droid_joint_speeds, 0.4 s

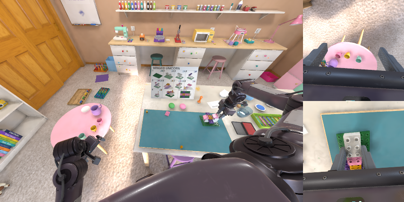R joints 47 85 -74 61 -65 9 2, 329 -668 94, 0 0 -100, -91 40 0, 30. L joints -16 6 -10 131 12 -98 36, 395 186 157, 27 -3 -96, -56 81 -18, 110. Torso joints 783. Base. Head -22 48. Camera 126 -33 732, 62 -25 -74, -38 -93 0

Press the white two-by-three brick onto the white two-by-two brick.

[0.00, 0.00, 0.00, 0.00, 0.00, 0.00, 0.00, 0.60, 0.00, 0.00, 0.00, 0.00, 0.00, 0.00, 0.00, 0.00, 0.000, 0.000, 0.000, 0.000, 0.00, 0.00]
